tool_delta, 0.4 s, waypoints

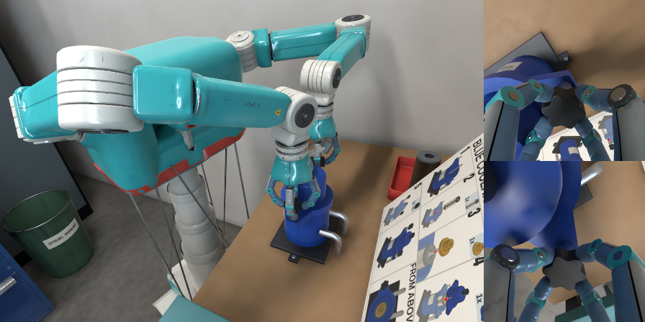R 60 416 458, 0 100 0, -27 0 -96, 29, tips 0 -21 122, 23 0 122, 0 21 122, -23 0 122. L 146 416 612, 0 100 1, 27 -1 96, 32, tips 0 22 123, 22 0 123, 0 -23 123, -21 0 123. Base. Camera 596, -6 54 84, 99 12 0

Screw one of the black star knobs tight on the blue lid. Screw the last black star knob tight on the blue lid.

R500500499500500520485t500509496i485500493m500486494r515500493 L501500499500500501485t500487494i483500491m500516492r516500492 B500500500
